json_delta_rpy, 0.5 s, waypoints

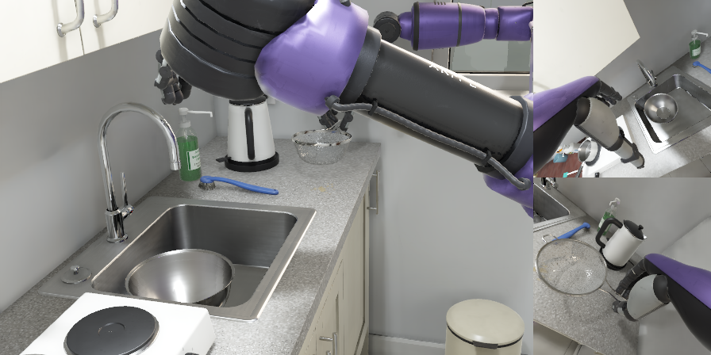R 646 -808 121, 0 -1 -100, 100 -1 0, 19, tips 28 59 217, 36 106 220, 7 104 219, -22 101 212, -48 104 191. L 663 47 440, 0 0 -100, -100 0 0, 168, tips 26 19 216, 37 -182 218, 7 -183 219, -22 -184 213, -49 -181 180. Camera 262 1060 695, 30 -88 -37, -95 -30 -6

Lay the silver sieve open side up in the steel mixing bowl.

{"right": {"position": {"x": 53.6, "y": 177.3, "z": 30.7}, "rotation": {"roll": -3.3, "pitch": 0.7, "yaw": -2.7}, "grip": 0.03, "thumb": {"thumb_x": -1.2, "thumb_y": 30.0, "thumb_z": -9.9}, "index": {"index_x": -0.7, "index_y": -18.9, "index_z": -6.8}, "middle": {"middle_x": 0.4, "middle_y": -7.0, "middle_z": -2.7}, "ring": {"ring_x": 0.3, "ring_y": -2.8, "ring_z": -0.9}, "little": {"little_x": 0.0, "little_y": -0.1, "little_z": 0.0}}, "left": {"position": {"x": -0.1, "y": -0.2, "z": 0.0}, "rotation": {"roll": -0.1, "pitch": -0.1, "yaw": 0.0}}}
